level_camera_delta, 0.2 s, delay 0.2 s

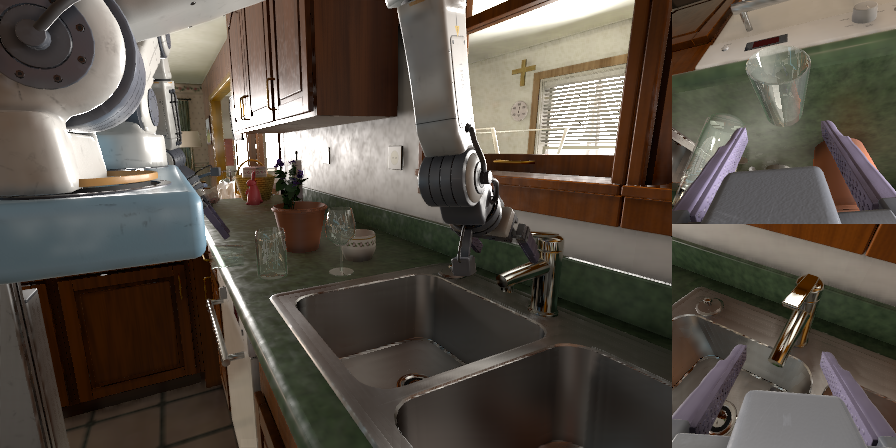R 278 178 592, 57 56 60, 72 0 -69, 80. L -318 231 1007, 52 85 8, -27 8 96, 80. Camera 503, 0 21 98, 100 2 0

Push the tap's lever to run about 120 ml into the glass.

L500509499500500500500
